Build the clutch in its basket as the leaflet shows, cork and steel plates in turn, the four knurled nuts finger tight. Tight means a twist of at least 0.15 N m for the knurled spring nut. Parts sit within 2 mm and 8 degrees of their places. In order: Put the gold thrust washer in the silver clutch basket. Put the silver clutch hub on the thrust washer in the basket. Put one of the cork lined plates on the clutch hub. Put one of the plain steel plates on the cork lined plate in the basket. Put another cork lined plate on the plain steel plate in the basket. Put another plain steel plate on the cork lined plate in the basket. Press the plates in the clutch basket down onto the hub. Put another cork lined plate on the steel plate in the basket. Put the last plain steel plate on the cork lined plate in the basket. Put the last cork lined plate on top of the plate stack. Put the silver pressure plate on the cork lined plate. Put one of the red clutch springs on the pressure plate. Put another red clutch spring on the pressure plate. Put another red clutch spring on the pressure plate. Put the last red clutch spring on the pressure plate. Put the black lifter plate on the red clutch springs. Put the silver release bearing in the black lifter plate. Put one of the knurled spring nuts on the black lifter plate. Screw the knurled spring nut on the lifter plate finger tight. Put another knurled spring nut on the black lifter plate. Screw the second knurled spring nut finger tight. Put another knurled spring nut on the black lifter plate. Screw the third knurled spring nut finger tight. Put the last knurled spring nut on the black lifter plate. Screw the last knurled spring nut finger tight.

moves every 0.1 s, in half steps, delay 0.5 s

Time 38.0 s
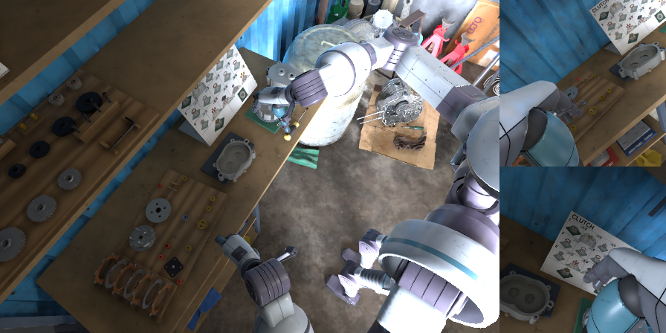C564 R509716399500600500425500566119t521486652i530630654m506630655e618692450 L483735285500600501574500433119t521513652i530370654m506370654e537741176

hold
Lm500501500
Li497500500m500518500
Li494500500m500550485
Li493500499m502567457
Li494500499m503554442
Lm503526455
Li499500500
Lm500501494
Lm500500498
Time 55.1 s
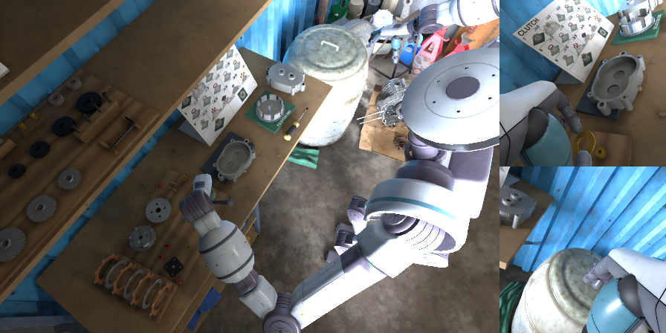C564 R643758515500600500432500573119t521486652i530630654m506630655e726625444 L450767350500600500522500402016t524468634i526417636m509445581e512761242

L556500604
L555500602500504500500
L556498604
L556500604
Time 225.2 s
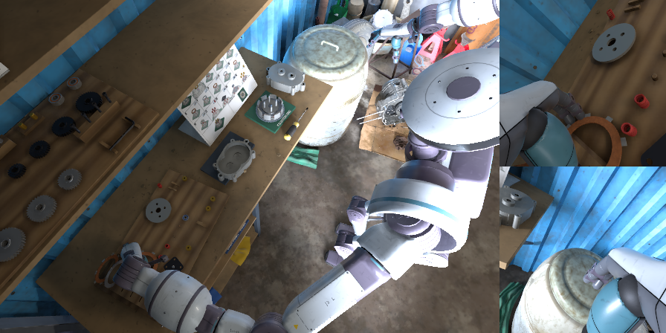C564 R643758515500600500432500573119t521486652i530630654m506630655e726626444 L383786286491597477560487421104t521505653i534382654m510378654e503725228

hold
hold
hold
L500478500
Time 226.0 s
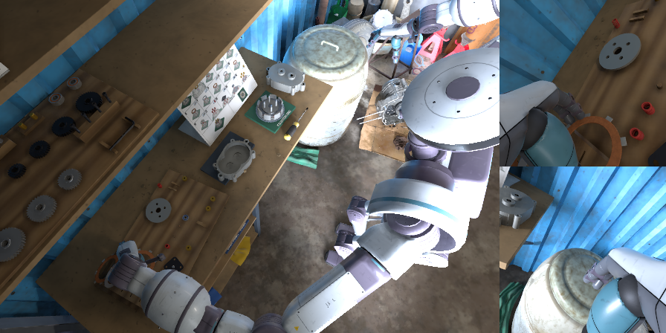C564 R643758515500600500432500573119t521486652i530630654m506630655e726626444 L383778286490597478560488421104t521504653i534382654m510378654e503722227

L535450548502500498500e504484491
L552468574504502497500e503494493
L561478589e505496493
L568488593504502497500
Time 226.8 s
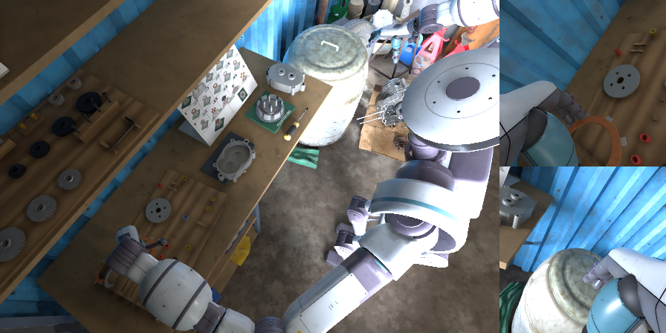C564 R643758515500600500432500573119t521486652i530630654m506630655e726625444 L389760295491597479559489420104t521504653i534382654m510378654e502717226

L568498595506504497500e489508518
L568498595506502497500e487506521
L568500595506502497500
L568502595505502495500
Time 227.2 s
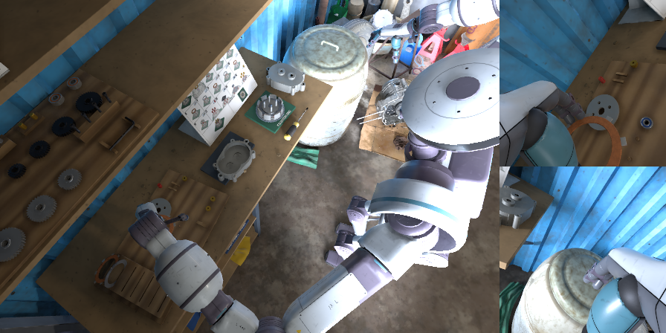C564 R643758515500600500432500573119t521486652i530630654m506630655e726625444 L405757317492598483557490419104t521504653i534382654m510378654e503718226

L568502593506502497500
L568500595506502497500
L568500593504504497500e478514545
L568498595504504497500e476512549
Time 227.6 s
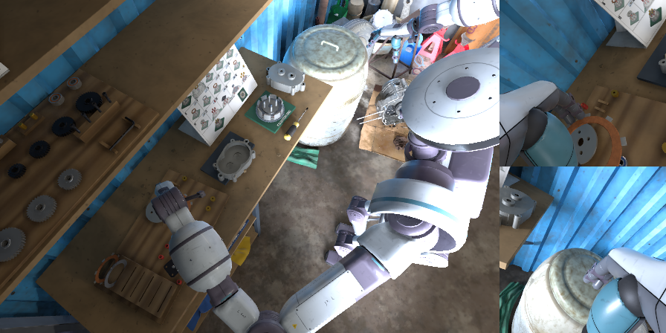C564 R643758515500600500432500573119t521486652i530630654m506630655e726626444 L420757337494599487556492417104t521504653i534382654m510378654e500719229

L568498595506502497500e477516553
L568500595506502497500e478520557
L568500593506502497500
L568500595506502497500
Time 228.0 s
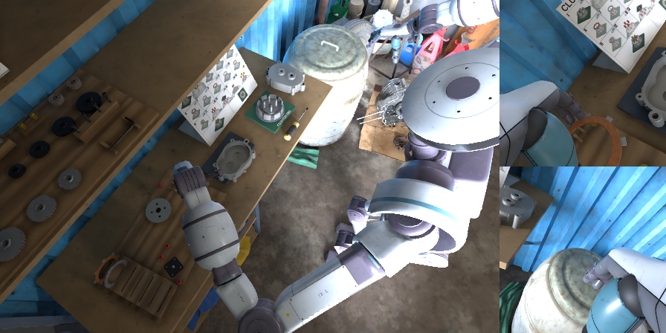C564 R643758515500600500432500573119t521486652i530630654m506630655e727626444 L434757357496599490555494416104t521504653i534382654m510378654e497724237

L568502595504502497500
L568500595504504497500
L568498595504504497500e482514579
L568500593506502497500e484512580
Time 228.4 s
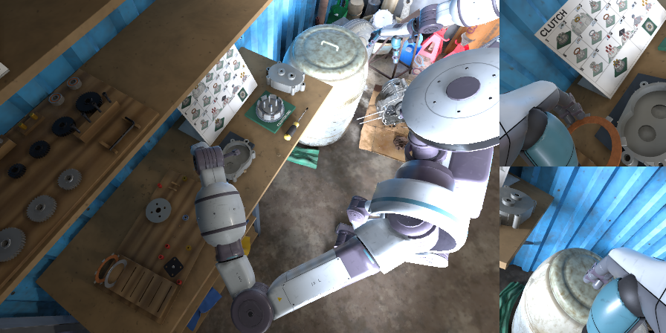C564 R643758515500600500432500573119t521486652i530630654m506630655e727626444 L449757377497600493553496415104t521504653i534382654m510378654e492727248

L568500593506502499500e487514584
L568502593506502497500e491518587
L568498595506502497500e494514591
L568502595506502497500
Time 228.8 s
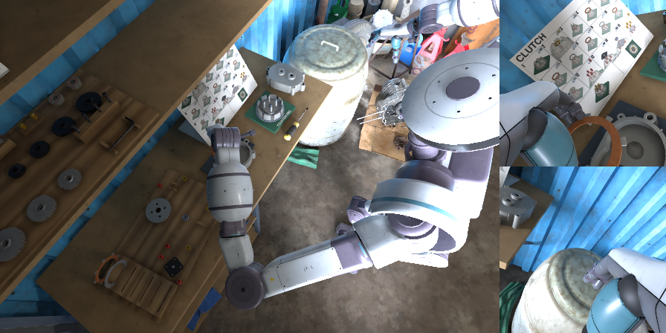C564 R643758515500600500432500573119t521486652i530630654m506630655e726626444 L461757394499600496552497414104t521504653i534382654m510378654e488732263

L568504595506504497500
L568506593506504497500
L568506593506504497500t500488501i501507501m498505501
L568510593506502499500e512514589
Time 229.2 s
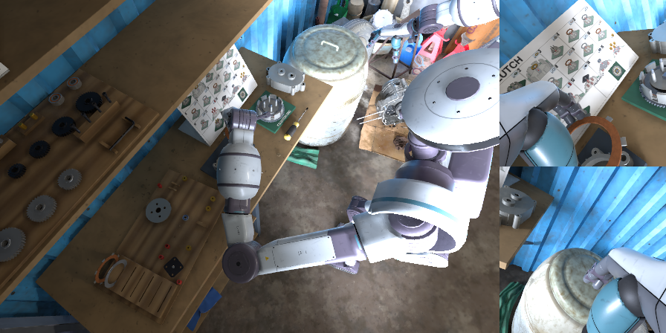C564 R643758515500600500432500573119t521486652i530630654m506630655e726625444 L477757416501600499550499414104t521504653i534382654m510378654e485735281

L568514593508502497500e516512587
L566522592
L562532586504502499500
L549544566504502499500
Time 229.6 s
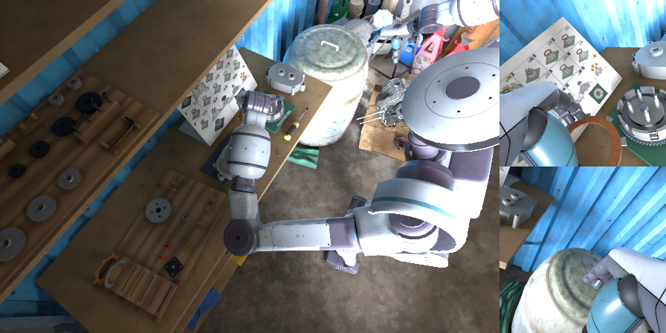C564 R643758515500600500432500573119t521486652i530630654m506630655e727626444 L490758433503600502548500412104t521504653i534382654m510378654e485738300

L530554541504502499500
L511556516
L502550502e509522492
L498532498
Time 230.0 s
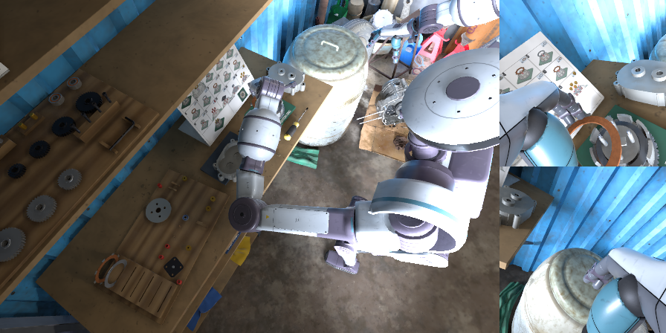C564 R643758515500600500432500573119t521486652i530630654m506630655e726625444 L506761455506600505547502412104t521504653i534382654m509378655e489741319

hold
hold
hold
L500502500
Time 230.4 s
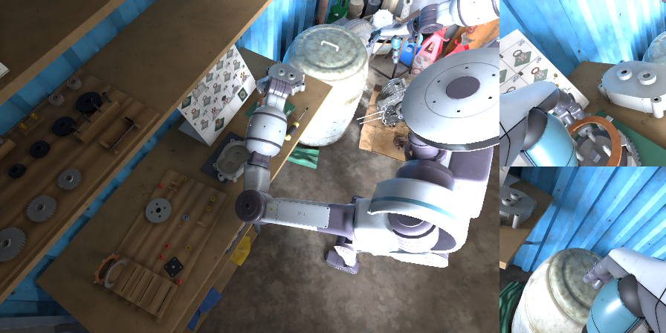C564 R643758515500600500432500573119t521486652i530630654m506630655e726625444 L511772463506600507546503411104t521504653i534382654m509378655e494748327

L500504500500498500500
L500504500
L500502500
hold
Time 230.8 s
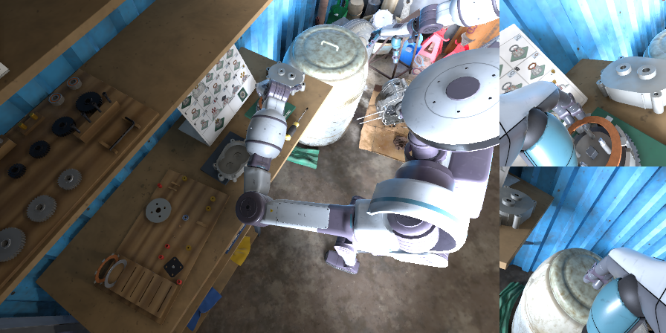C564 R643758515500600500432500573119t521486652i530630654m506630655e726625444 L511775463506600507546504411104t521504653i534382654m509378655e494749326

hold
Lt500494501i500503500m500503500
Lt500499500i500501500m500501500
Lt500501500i500499500m500499500
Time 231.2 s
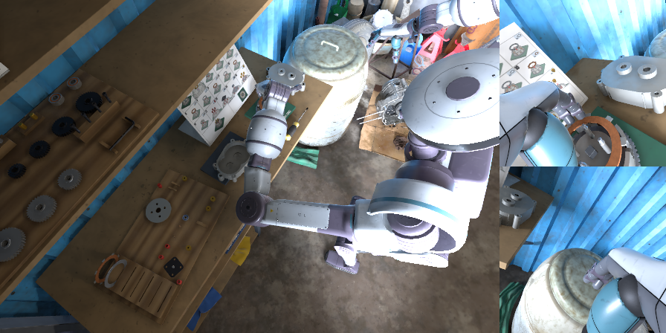C564 R643758515500600500432500573119t521486652i530630654m506630655e726625444 L511775463506600507547503412104t521504653i534382654m509378655e494749326

hold
Lt500501500i500499500m500499500
Li500499500m500498500
Lt500505500i500495500m500494500
Lt501508499i500490500m500494500
hold
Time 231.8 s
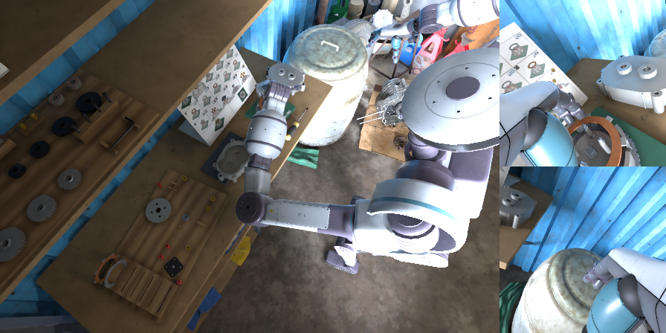C564 R643758515500600500432500573119t521486652i530630654m506630655e726625444 L511775463506600507547504412106t521506652i534381654m509377655e494749326

hold
Lt500501500i500499500
hold
Lt500499500
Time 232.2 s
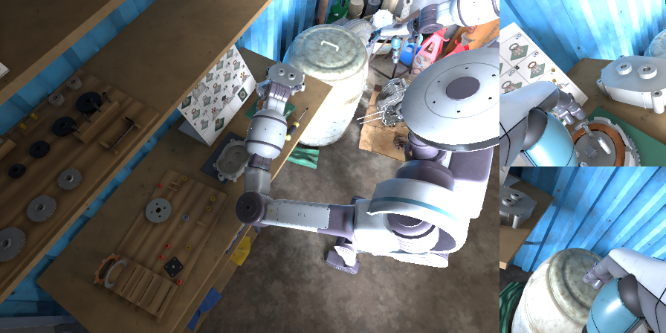C564 R643758515500600500432500573119t521486652i530630654m506630655e726625444 L511775463506600507547504412111t520508652i534379654m509374655e494749326

hold
L500494500
L500484500
L500476500
L500474500
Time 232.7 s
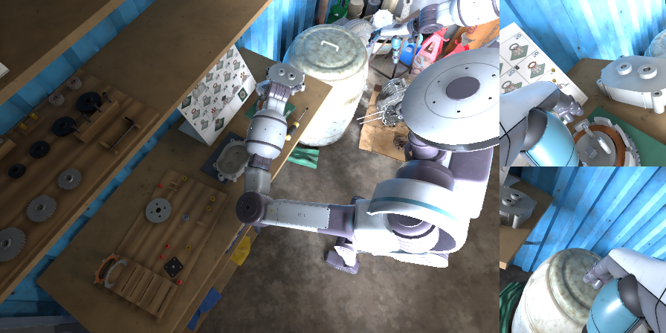C564 R643758515500600500432500573119t521486652i530630654m506630655e726625444 L511775463506600507547504412119t521515651i534370654m509370655e494749326

L500480500
L500490500
hold
hold
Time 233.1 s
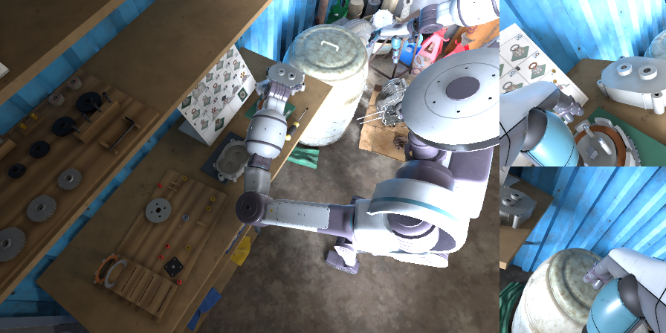C564 R643758515500600500432500573119t521486652i530630654m506630655e726625444 L511775463506600507547504412119t521514651i534370654m509370655e494749326

Le491484498
Le481460495
L500498500e472444493
Le472438493
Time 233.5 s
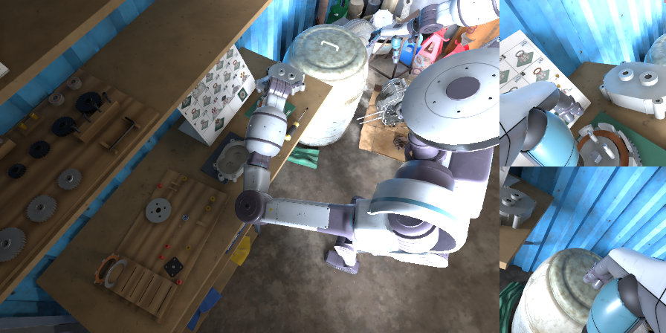C564 R643758515500600500432500573119t521486652i530630654m506630655e726625444 L511770463506600507547504412119t521514651i534370654m509370655e493747327

Le475438494
Le479436496
Le485454497
hold
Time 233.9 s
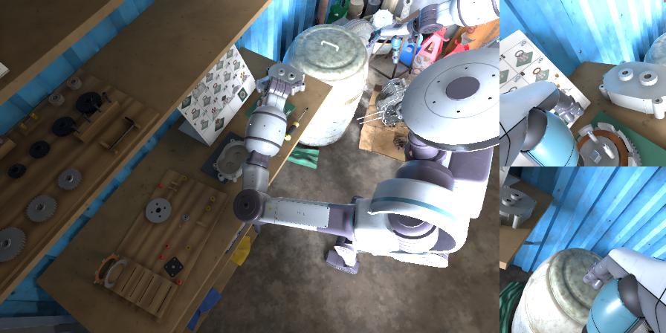C564 R643758515500600500432500573119t521486652i530630654m506630655e726625444 L511770463506600507547504412119t521514651i534370654m509370655e491744326

L500500500
hold
hold
hold
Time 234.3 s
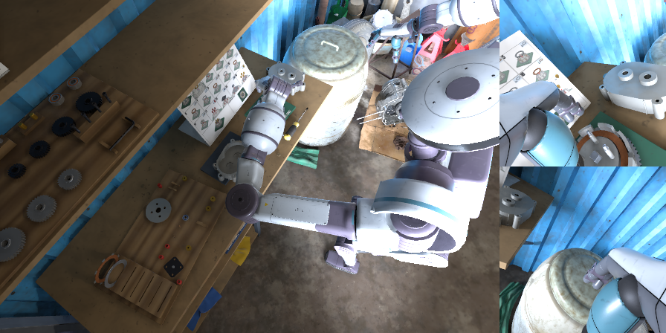C564 R643758515500600500432500573119t521486652i530630654m506630655e726625444 L511770463506600507547504412119t521514651i534370654m509370655e486731325

L494482491502494500500
L485462476506490497500
L466452449507486495500
L450456428507484495500e481488418
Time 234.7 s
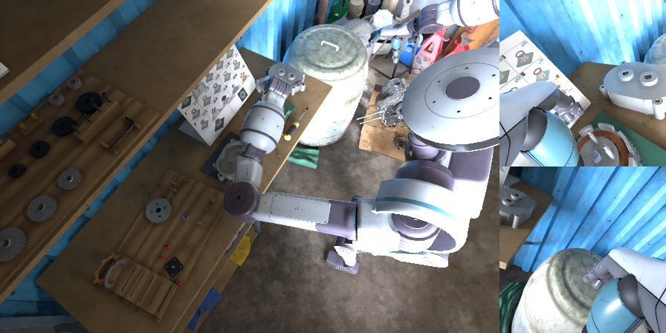C564 R643758515500600500432500573119t521486652i530630654m506630655e726625444 L511770463506600507547503412119t521514651i534370654m509370655e485728325

L444468419511480494500e485496405
L445478421513474492500e493508404
L447488420514470489500e500522402
L444490419516468489500e504520400
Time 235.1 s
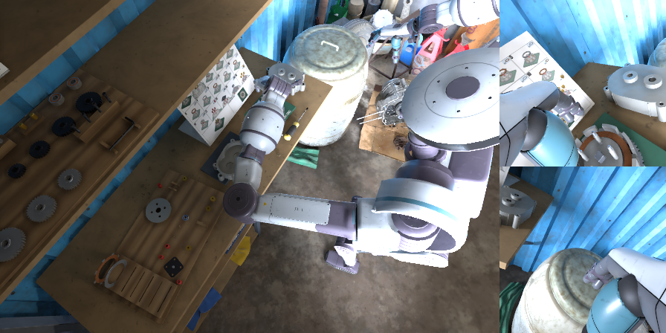C564 R643758515500600500432500573119t521486652i530630654m506630655e726625444 L510766461507599509550505414119t521514651i534370654m509370655e485727323

L441494409516466489500e509520393
L436494404516466489500e514516390
L433496400514468489500e518510389
L433498402515470491500e523508390
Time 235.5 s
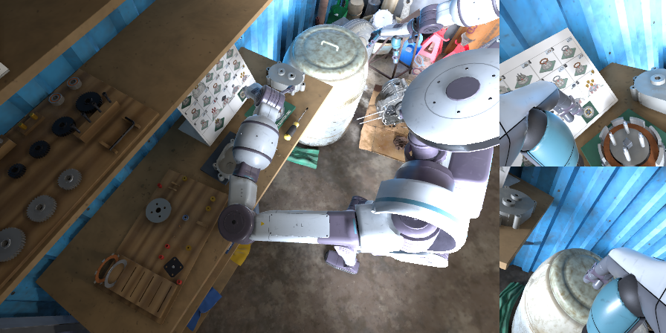C564 R643758515500600500432500573119t521486652i530630654m506630655e726626444 L499759446509598518563508422119t521514651i534370654m509370655e482727304

L433502402515472491500e529508393
L433502402513472492500e532502395
L433502402513472492500e535494400
L435502402513474492500e537492404
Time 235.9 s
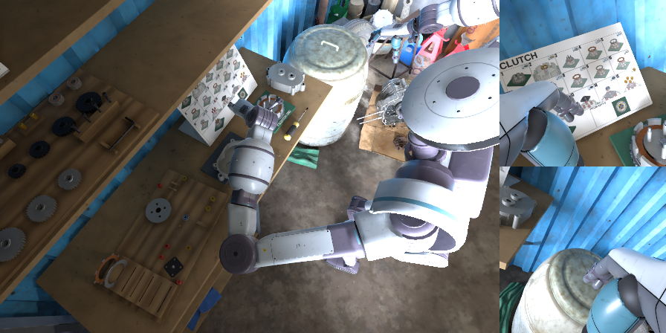C564 R643758515500600500432500573119t521486652i530630654m506630655e726625444 L487757428511594532580511441119t521514651i534370654m509370655e484731282

L435502402513474492500e540490407
L433504402513474492500e541486411
L433502402513472492500e540480419
L433502402513472492500e543480421
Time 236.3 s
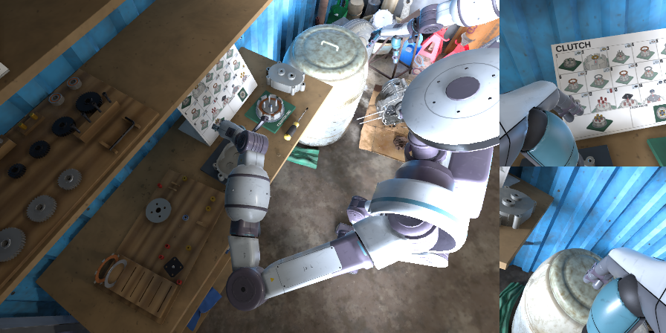C564 R643758515500600500432500573119t521486652i530630654m506630655e726625444 L473757408509589544591510460119t521514651i534370654m509370655e489733259

L435500402513472494500e543476425
L435502402513474496500
L437504402514474499500
L436502404513474504500
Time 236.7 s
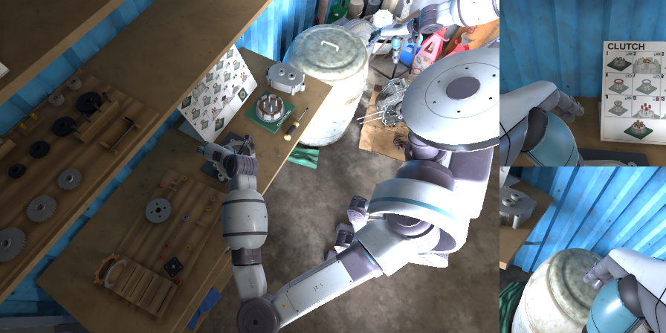C564 R643758515500600500432500573119t521486652i530630654m506630655e727626444 L461757391506585553597508477119t521514651i534370654m509370655e497730239

L438502404514472508500
L438502404514472510500e542474450
L438504404514472510500e538472454
L438502406514472508500e534476463
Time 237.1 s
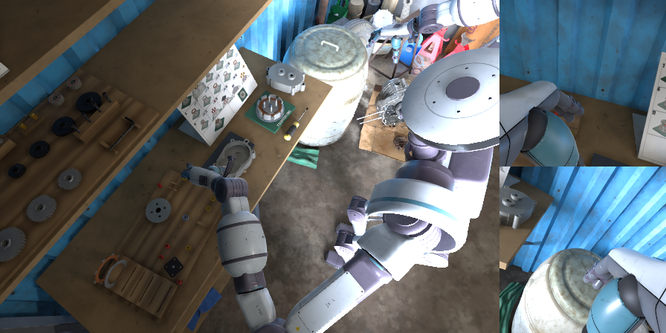C564 R643758515500600500432500573119t521486652i530630654m506630655e726625444 L447757371499579561600503497119t521514651i534370654m509370655e506726224

L438504406512472508500e531480468
L436502404512472510500
L436504404514472510500
L438504406514472510500
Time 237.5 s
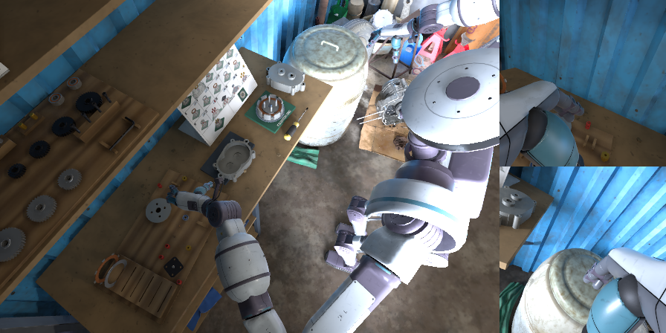C564 R643758515500600500432500573119t521486652i530630654m506630655e726625444 L431757349483571568598506518119t521514651i534370654m509370655e516721212

L438506406514470510500
L438508408514470510500
L439510410516468509500
L439512410516466509500e500510502
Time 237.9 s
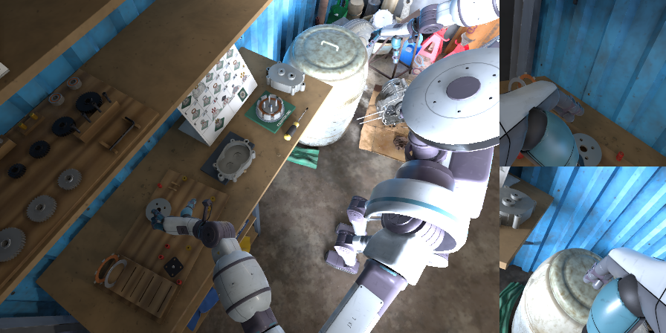C564 R643758515500600500432500573119t521486652i530630654m506630655e727626444 L417757329466563569592509538119t521514651i534370654m509370655e522716205

L442516415518464511500e495518507
L445518423518464511500e492528512
L450524428516466509500e491536516
L449526430514470510500e491548520
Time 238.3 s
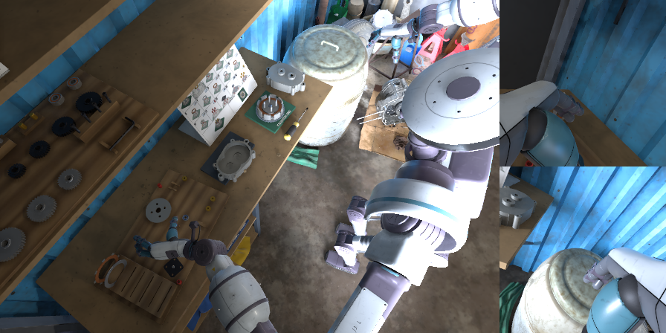C564 R643758515500600500432500573119t521486652i530630654m506630655e727626444 L405758311450555567584509554119t521514651i534370654m509370655e526715201

L449542430512474508500e498570523
L453558433509476506500e507592527
L467562451509480506500e508596533
L483556475507484505500e510586533
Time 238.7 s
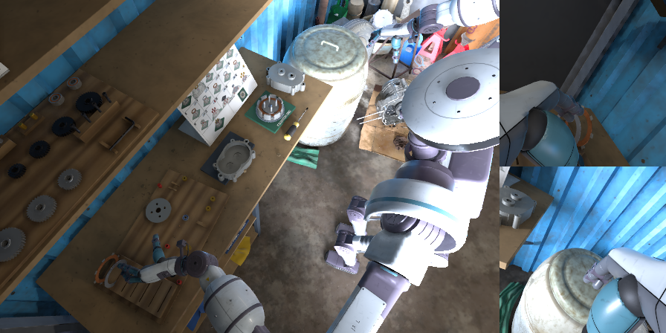C564 R643758515500600500432500573119t521486652i530630654m506630655e726625444 L391760291430542558566505575119t521514651i534370654m509370655e526718202

L495536493503490504500
L500512500500494502500
hold
hold
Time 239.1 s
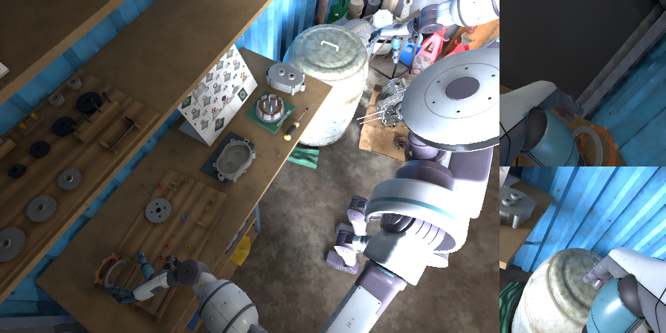C564 R643758515500600500432500573119t521486652i530630654m506630655e726625444 L379768276418533548551502586119t521514651i534370654m509370655e526731206

hold
L498502500
L489506506
L474514513e494544532
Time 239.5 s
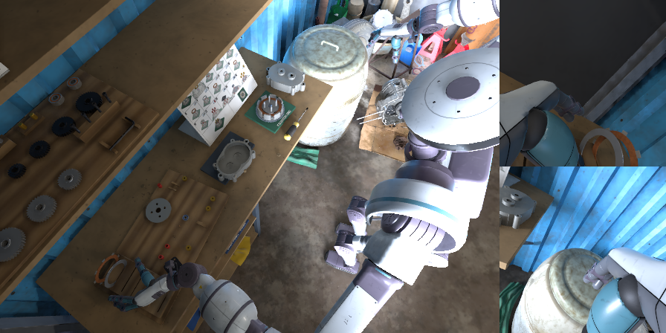C564 R643758515500600500432500573119t521486652i530630654m506630655e727626444 L377775272415529543545500589119t521514651i534370654m509370655e527742211

L463520519e493566548
L459522520e490570555
L459516518e488562557
L462514517e490556557
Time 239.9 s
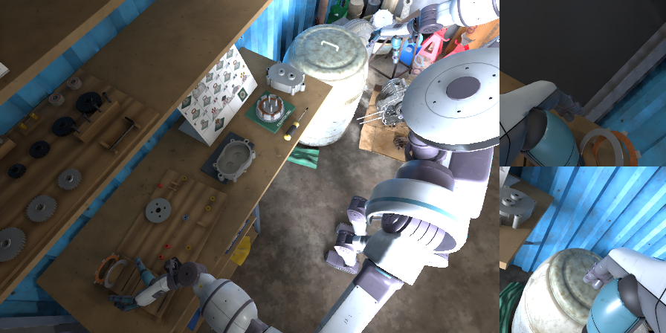C564 R643758515500600500432500573119t521486652i530630654m506630655e727626444 L377775272414529542544500590119t521514651i534370654m509370655e527742211

L474508513e492540544
L489506506
hold
hold
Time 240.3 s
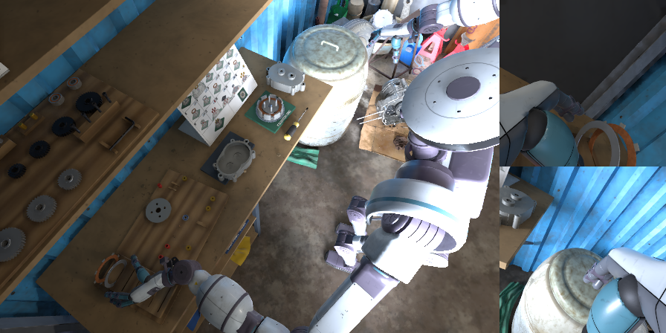C564 R643758515500600500432500573119t521486652i530630654m506630655e726626444 L370778276414530542544500590119t521514651i534370654m509370655e525753219

L500500500
Lt500495502i500502501m500502500
Lt500492502i500505501m500505500e503508506
hold
